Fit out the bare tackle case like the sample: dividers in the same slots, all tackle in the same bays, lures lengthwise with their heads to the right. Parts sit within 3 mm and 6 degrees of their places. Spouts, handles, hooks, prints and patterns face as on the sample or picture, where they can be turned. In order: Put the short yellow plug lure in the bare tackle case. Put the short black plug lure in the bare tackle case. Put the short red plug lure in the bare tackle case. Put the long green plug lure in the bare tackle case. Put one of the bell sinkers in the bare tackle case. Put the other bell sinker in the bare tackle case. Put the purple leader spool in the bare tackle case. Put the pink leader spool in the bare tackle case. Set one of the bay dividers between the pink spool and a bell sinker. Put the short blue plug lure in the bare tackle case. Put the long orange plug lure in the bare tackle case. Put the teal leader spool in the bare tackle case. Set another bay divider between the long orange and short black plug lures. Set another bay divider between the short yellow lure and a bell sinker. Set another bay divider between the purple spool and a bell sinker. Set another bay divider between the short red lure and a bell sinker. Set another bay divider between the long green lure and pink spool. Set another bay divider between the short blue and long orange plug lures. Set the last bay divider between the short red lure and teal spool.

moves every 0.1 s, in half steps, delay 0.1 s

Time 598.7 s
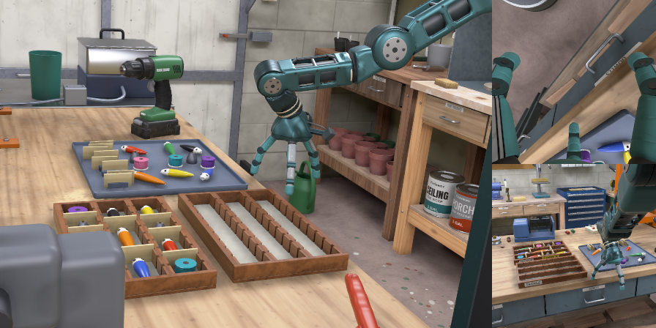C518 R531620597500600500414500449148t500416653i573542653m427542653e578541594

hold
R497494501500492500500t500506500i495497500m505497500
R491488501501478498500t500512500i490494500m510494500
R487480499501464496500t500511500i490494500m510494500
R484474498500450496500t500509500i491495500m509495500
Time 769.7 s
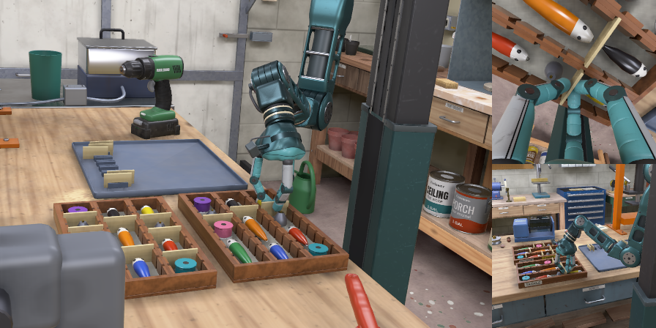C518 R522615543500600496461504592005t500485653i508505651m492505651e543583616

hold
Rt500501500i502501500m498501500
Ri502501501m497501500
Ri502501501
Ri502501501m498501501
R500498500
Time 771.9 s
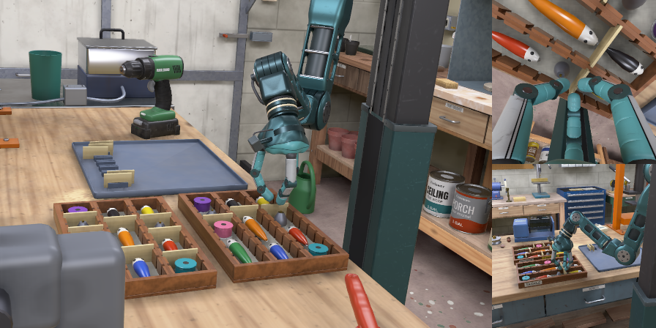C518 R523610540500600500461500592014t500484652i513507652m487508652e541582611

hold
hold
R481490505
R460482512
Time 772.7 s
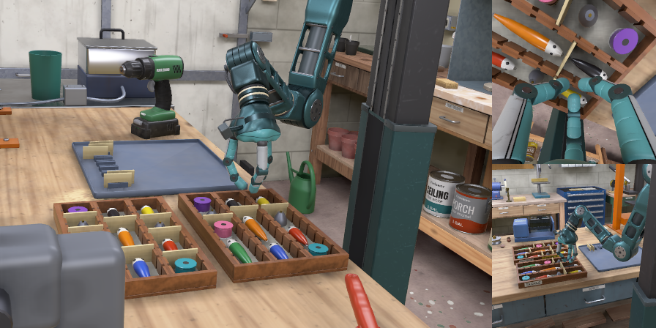C518 R506607545501600498462502593017t500483652i514508652m485508652e536581609

R383500535496500499500t500484500i515509500m485509500
R383500535t500483500i516509500m484509500
R383500535497500500500t500483500i517510500m484509500
R383500535496502499500t500486500i513508500m487508500
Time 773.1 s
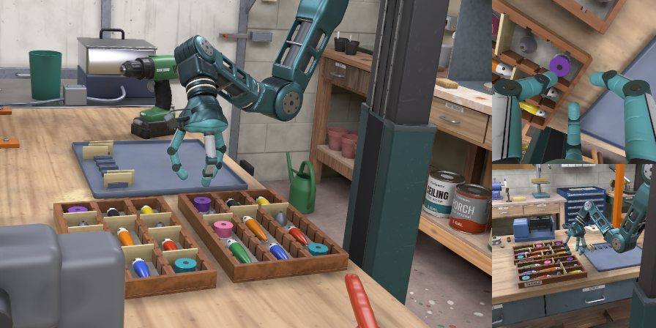C518 R481607553502600495462506592056t500463653i531518652m469518652e523577609

R383500535496502499500
R383500535
R394500531497500500500
R408500526496500499500
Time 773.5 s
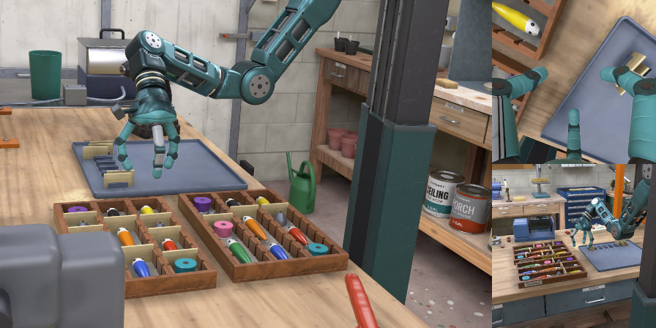C518 R455607561503600492463509592079t500452652i541524652m459524652e506569609

R429500523
R451498517
R475500509
hold
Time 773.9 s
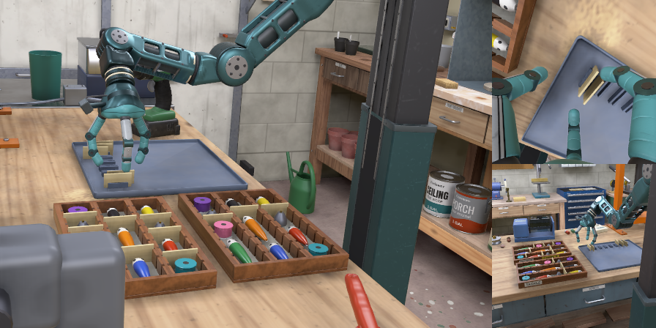C518 R442607565504599490463511592080t500452652i542524652m458524652e494559610

R501500498
hold
hold
hold
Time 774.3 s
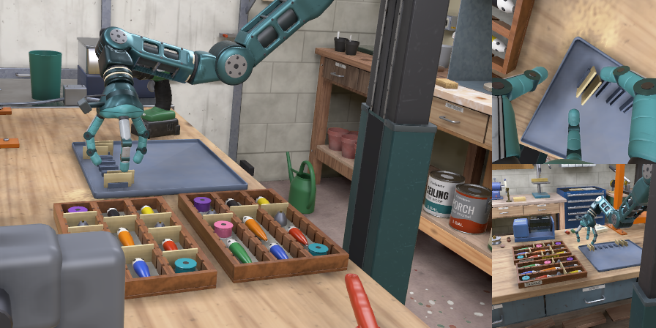C518 R441607565504599490463510592080t500452652i542524652m458524652e493559610

R501516498
R501530498498502499500
R503534500
R500530500500500500500
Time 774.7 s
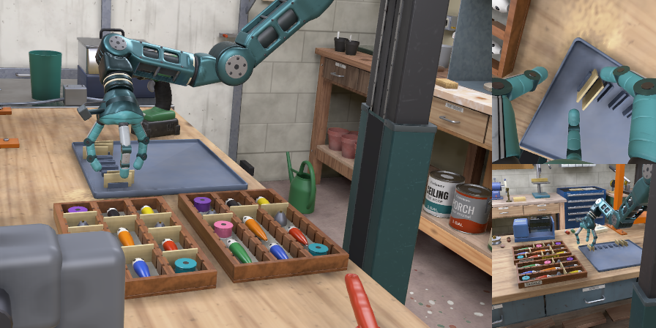C518 R441611565504599490463511592080t500452652i542524652m458524652e494559610

R500522500
R500512500
R500506500
hold
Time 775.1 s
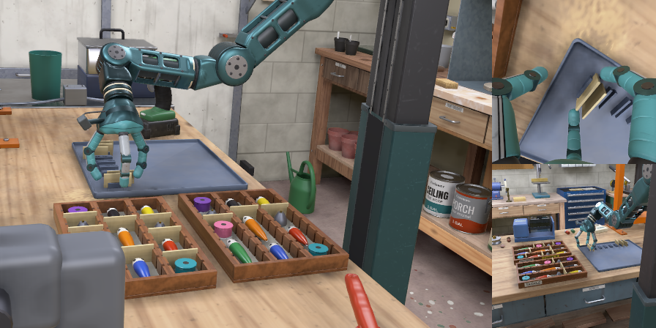C518 R441616565504599490463511592080t500452652i542524652m458524652e494559610

R500500500
Rt500503500i498499500m502499500
Rt500508500i493496500m507496500
Rt500512500i490494500m510494500
Rt500511500i490494500m510494500
Rt500502499i496498499m504498499
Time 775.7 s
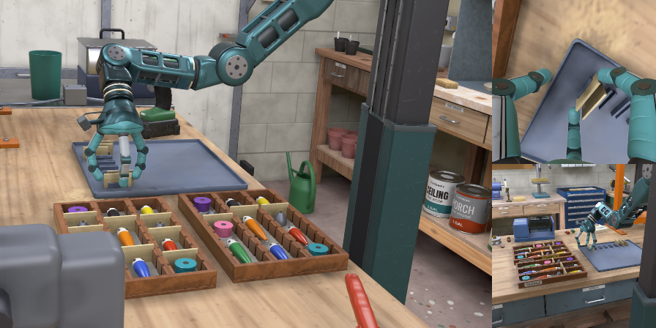C518 R441616565504599490463511592067t500459653i537521652m463521652e494559610

Rt500503498i491495497m509495497
Rt500507497i484491495m515491495
Rt500509497i484491495m516491495
hold
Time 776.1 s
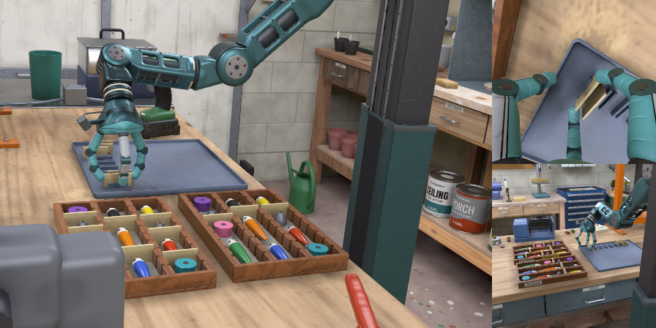C518 R441616565504599490463511592060t500466651i535520652m465520652e494559610

Rt500502500
hold
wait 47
R500484500
R500466500
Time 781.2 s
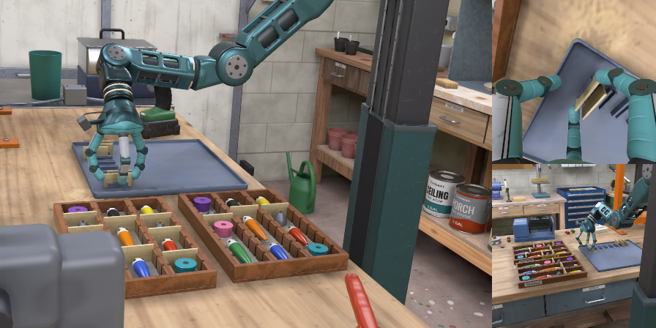C518 R441616565504599490463511592056t500472650i535520652m465520652e494559610

R503456500
R508456496
R528466484
R550478468
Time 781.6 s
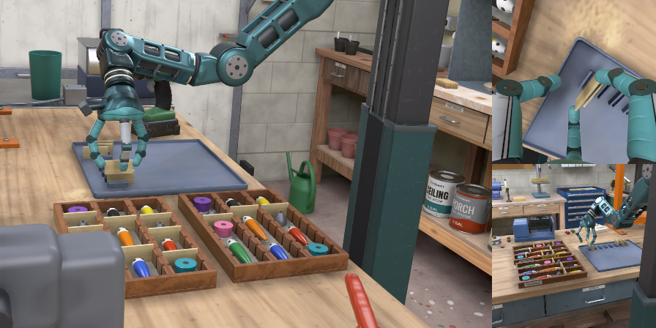C518 R442607564504599490463511592056t500472650i535520652m465520652e494560610

R571490452
R586496443
R597498439
R598500437
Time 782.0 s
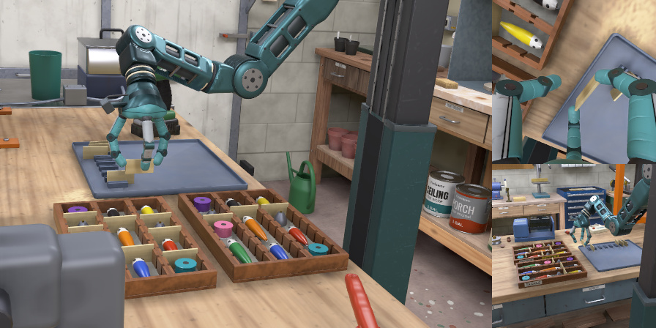C518 R456604555504599490463511592056t500472650i535520652m465520652e504566606

R598500437
R594500439
R587504444
R577508451
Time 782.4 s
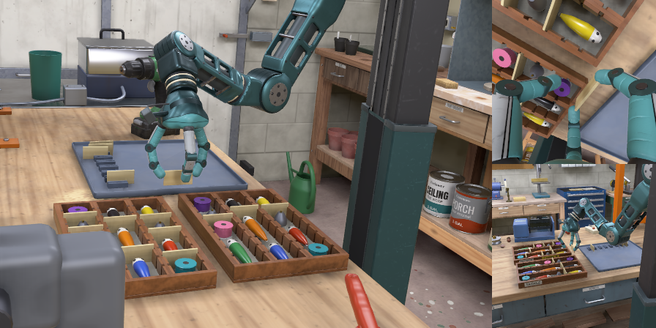C518 R478604541504599490463510593056t500472650i535520652m465520652e516572602

R556516465
R532520479
R513514490
hold
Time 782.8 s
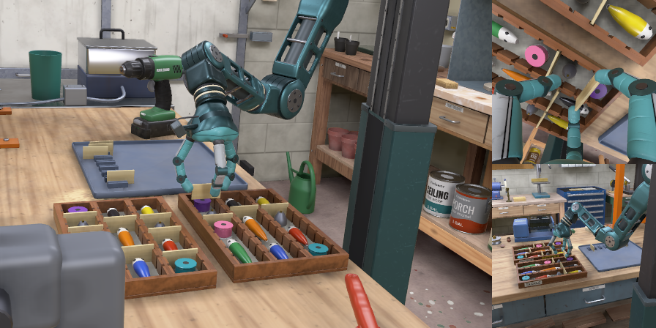C518 R490607533504599490463510593056t500472650i535520652m465520652e523574601

R499500502
R499500502
hold
hold
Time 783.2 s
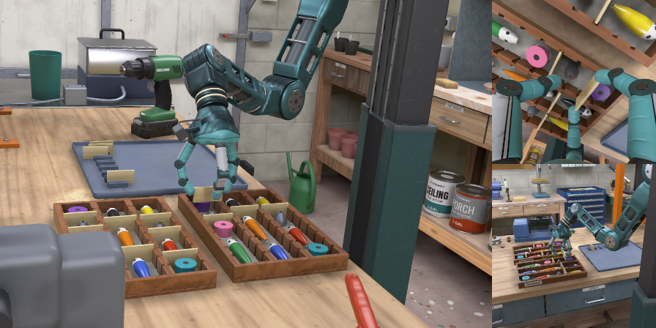C518 R491608533504599490463511592056t500472650i535520652m465520652e524575601

hold
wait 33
R502504501498498503500
R502506501495498503500
R502508501496498502500
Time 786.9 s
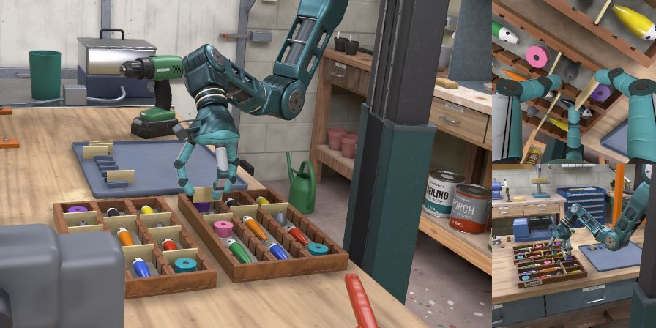C518 R491608533503599489463511592056t500472650i535520652m465520652e524575601

R502508501
R500508500
R500510500
hold
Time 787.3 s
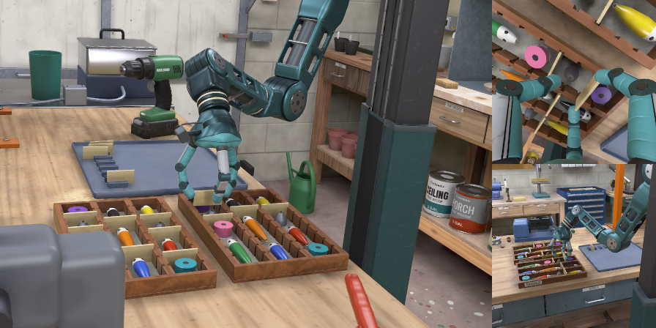C518 R491610533503599488462512592056t500472650i535520652m465520652e525576602

hold
hold
hold
hold
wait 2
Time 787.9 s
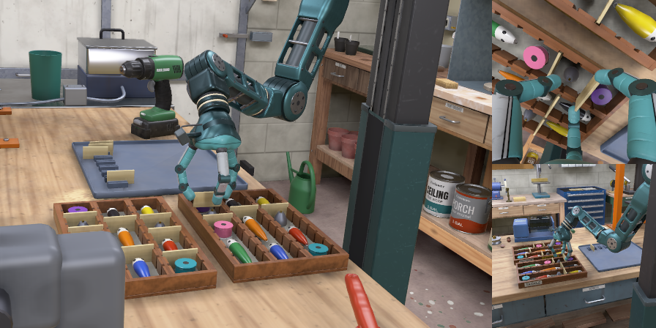C518 R491611533502599488462512592056t500472650i535520652m465520652e525576603

hold
R500504500
R500508500
R500510500
R500510500m515491496
R500508500t500496501i490494498m511494498
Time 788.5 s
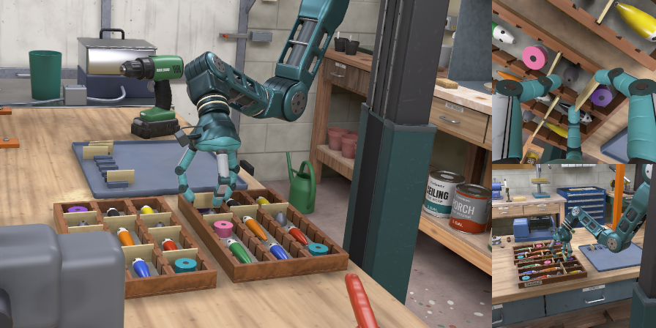C518 R491611533502599488462512592056t500472650i535520652m465520652e525576603

Rt500488502i498499500m502499500
Rt500483503i504503501m496502501
Ri505503501m495503501
Ri505503500m495503500
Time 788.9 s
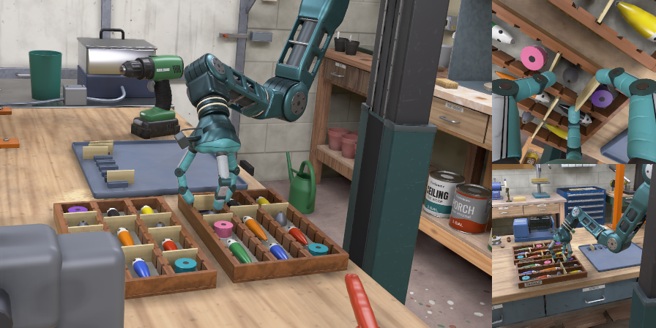C518 R491612533502599488462512592066t500461652i537521652m464521652e525576603

Rm497502500
Ri501500500m499500500
hold
hold
R498482499
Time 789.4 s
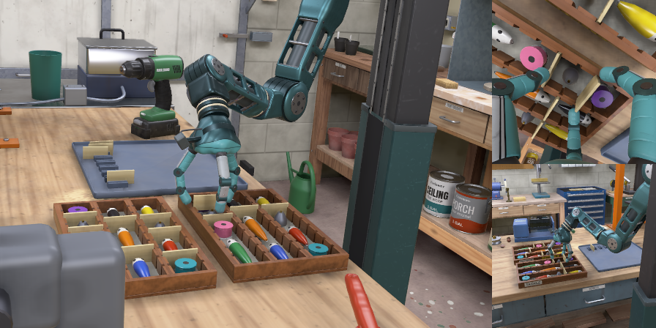C518 R491613533503599488462512592077t500454653i541524653m459523653e525576603

R502468501
R515472507
R531486512
R544496515
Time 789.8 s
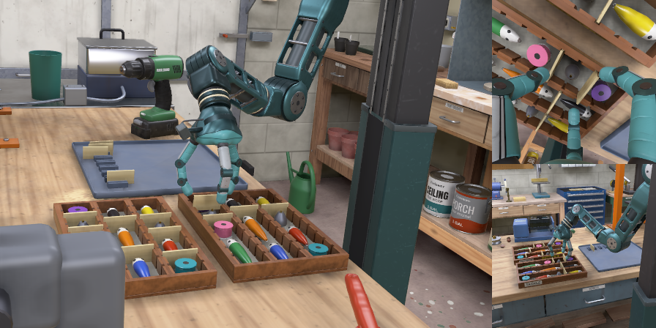C518 R492608533502599487462513592076t500454653i541523653m460523653e525576603

R548504517
R531520512
R510530503
R500530500
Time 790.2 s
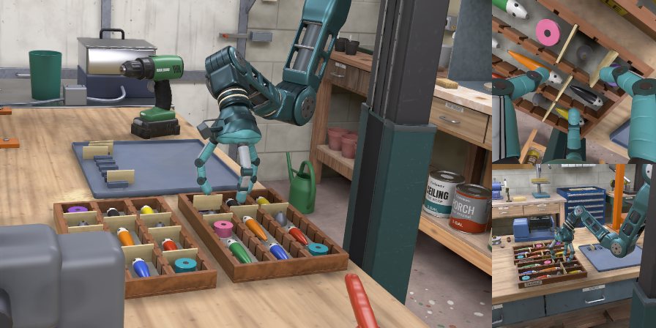C518 R501609536502599487462513592076t500454653i541524653m460523653e531579607

R498522499
Ri499500500
hold
R501496498
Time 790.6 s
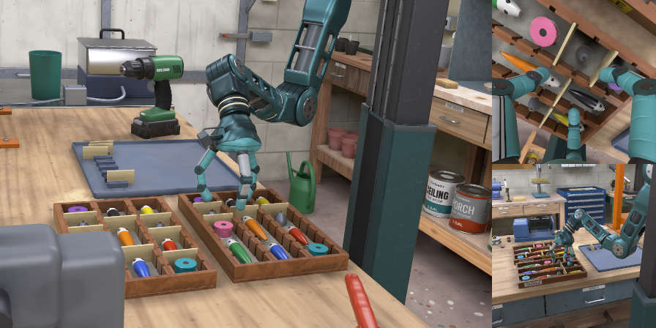C518 R501612536501599487462512592076t500454653i540523652m460523653e532580608

R501482498
R498482499
hold
hold
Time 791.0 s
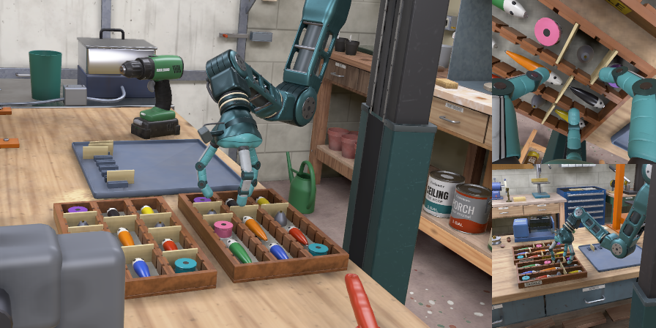C518 R501610536502599488462512592076t500454653i540523652m460523653e531579607

hold
R485492509
R465486521502500501500
R440490537504500501500
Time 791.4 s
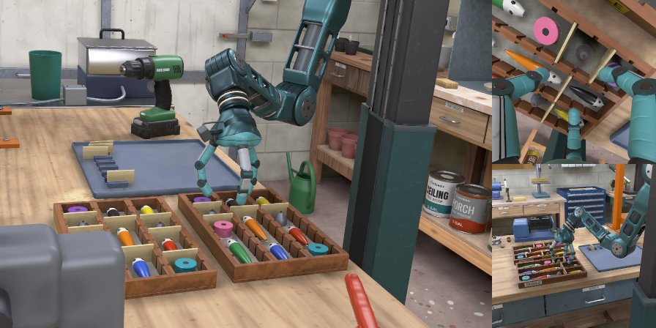C518 R500609537502599488462512592076t500454653i540523652m460523653e531579607

R419496551504500501500t500503500i498499500m502499500
R404500560504500501500t500509500i493496500m507496500
R398500565507500501500t500513500i490494500m510494500
R395500565507502501500t500513500i490494500m511494500
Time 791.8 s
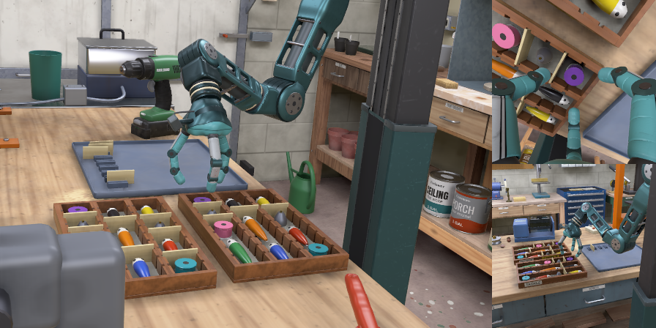C518 R483608547502600490462510592071t500457653i538522652m461522653e523577608

R395500565508502503500t500513500i490494500m511494500
R398500565508500503500t500513500i490494500m511494500
R399498563506500502500t500511500i490494500m511494500
R404500560506502502500i490494500m510494500
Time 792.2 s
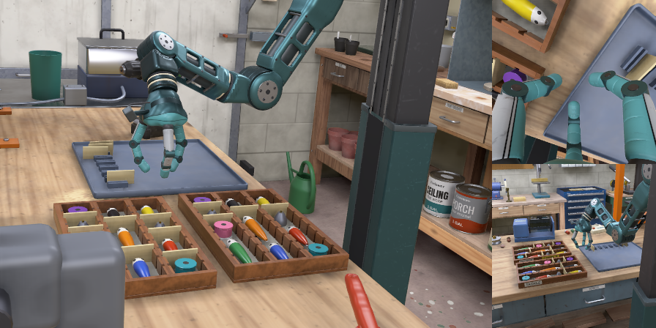C518 R460608562501600495462505593040t500474653i526515653m474515653e509571610

R417500554506502502500i495497500m505497500
R438500540504500501500t500502499i499499499m502499499
R456500526t500501500i498499500m502499500
R477500513502500501500
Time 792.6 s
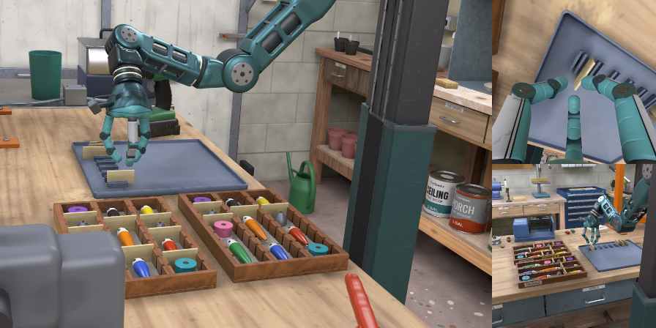C518 R443608573501600499463501593023t500481653i518510653m483510653e496562612

R493500505
hold
hold
R501512498502500501500
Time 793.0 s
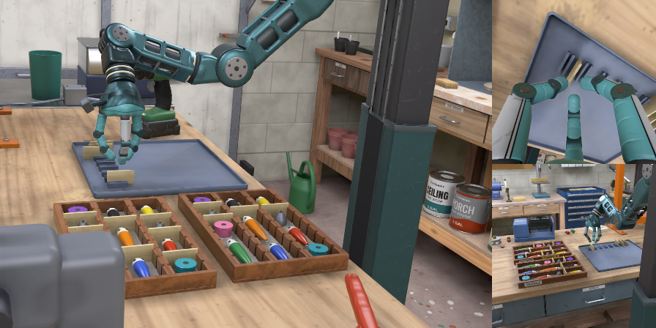C518 R439608575500600499463501593020t500482653i516509653m484509653e494561613

R502526497
R502532497
R501530498t500504500i497498500m503498500
R502524501t500506500i495497500m505497500
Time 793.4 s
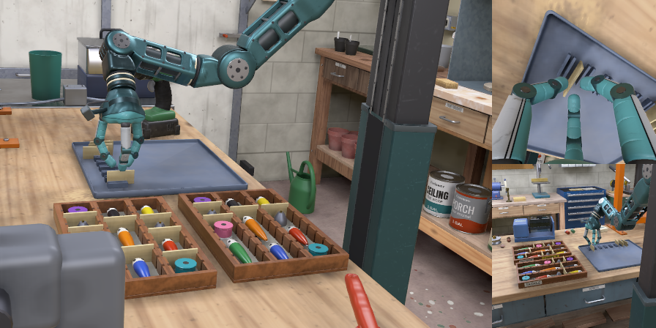C518 R439612575500600500463500593020t500482653i516509653m484509653e495561612

R500514503t500506500m505497500
R499508502t500506500i495497500m506497500
Rt500506499i495497499m506497499
Rt500501499i495497499m501499499
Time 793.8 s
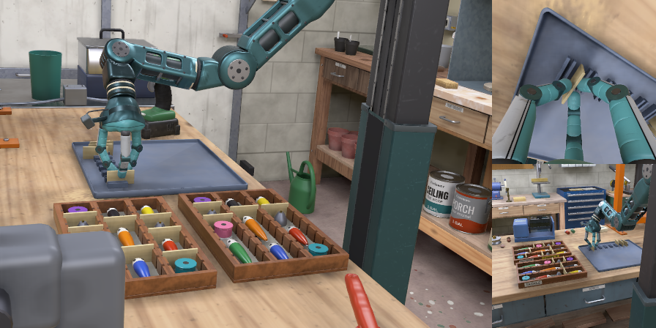C518 R439616575500600500463500593009t500488653i511507653m489506653e495562613

Ri494497499
Ri494497499
Rt500507497i495497497m507496497
Rt500516492i485492489m518490489
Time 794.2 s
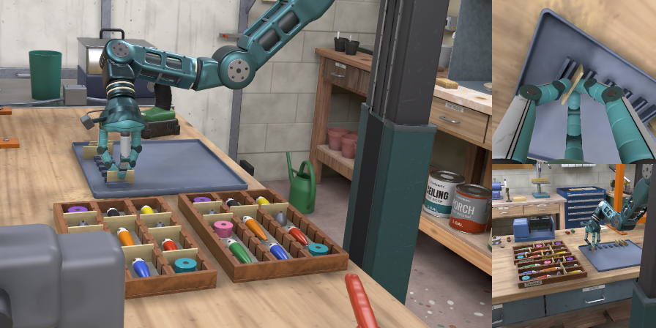C518 R439616575500600500463500593006t500487653i508504653m490506653e495562613

Rt500524486i476486480m526485480
Rt500526484i474485478m526485479
Ri476486479m524485480
Ri476486480m524485481
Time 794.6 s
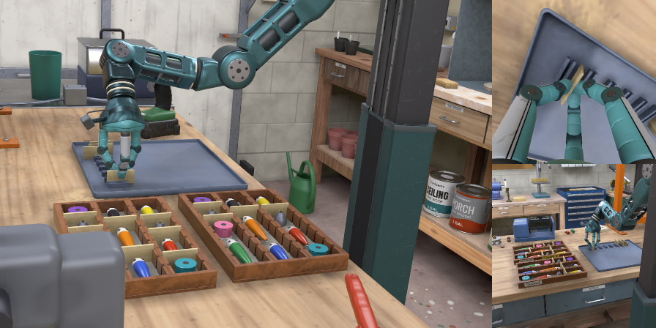C518 R439616575500600500463500593000t500489653i506503651m494503651e495562613

R500498500t500525485i476485480m523485481
R500482500
R501464498i476485480m523485481
R507454498i477485480m523485481
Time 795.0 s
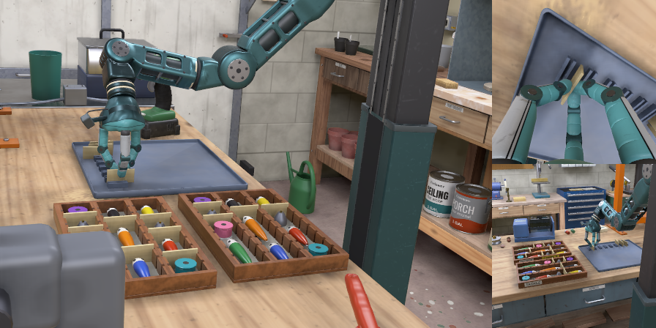C518 R439615575500600500463500593000t500489653i506503651m494503651e495562613

R516456492i477485480m523485481
R540468478i477485480m523485481
R567480464i477485480m522485481
R593492451t500525484i477484480m522484481
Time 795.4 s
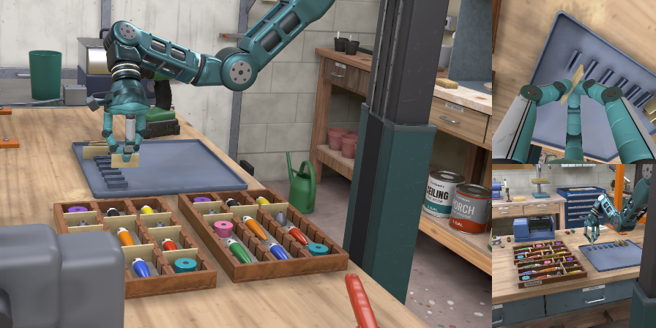C518 R442606574499600500463500593000t500489653i506503651m494503651e498563612

R609498443i477484480m522484482
R615500438i477484480m522484482
R615500438i477484480m522484482
R614500440i477484480m522484482
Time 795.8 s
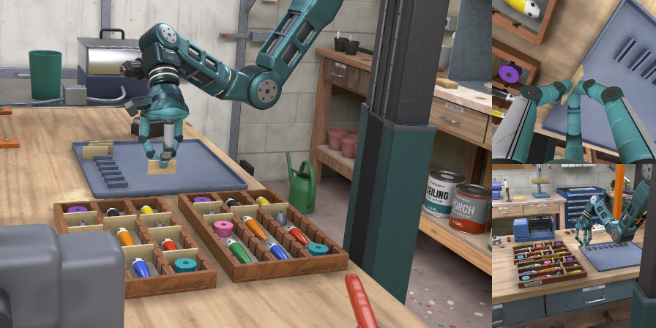C518 R466605561499600500463499593000t500489653i506503651m494503651e512572608

R613500441i478484480m522484482
R614500440i478484480m522484482
R614500440i478483480m521484482
R614500440i478483480m521483482
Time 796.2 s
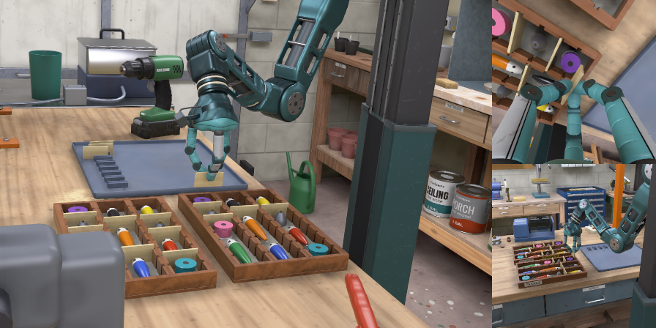C518 R488605549499600501463499593000t500489653i506503651m494503651e526577606

R614500440i478483480m521483482
R607502442i478483480m521483482
R595506450i478483480m521483482
R570516463i478483481m521483483
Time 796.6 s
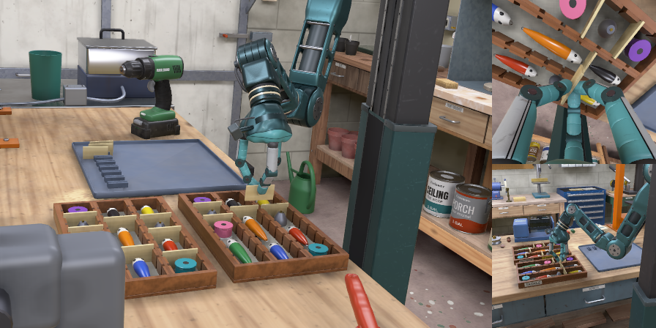C518 R514605536499600501463499593000t500489653i506503651m494503651e536579602

R544522476t500526484i478483481m521483483
R521516489i478483481m520483483
R507506498498500499500i478483481m520483483
Ri479482481m520483483
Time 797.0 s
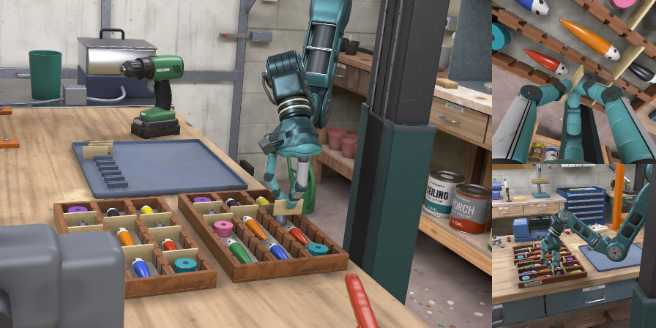C518 R528608528499600501463499593000t500489653i506503651m494503651e541579601

Ri479482481m520483483
Ri479482481m520483483
R499504502498500496500i479482481m520483483
R498508503495500493500t500526483i479482481m520483483
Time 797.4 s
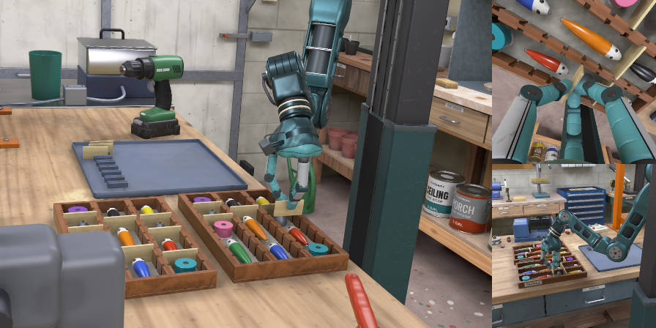C518 R528608528500600500463500593000t500489653i506503651m494503651e541579601

R499508502i479482481m520483483
R499506502i479482481m519483483
R500508500i479482481m519483483
R500510500i479482481m519482483
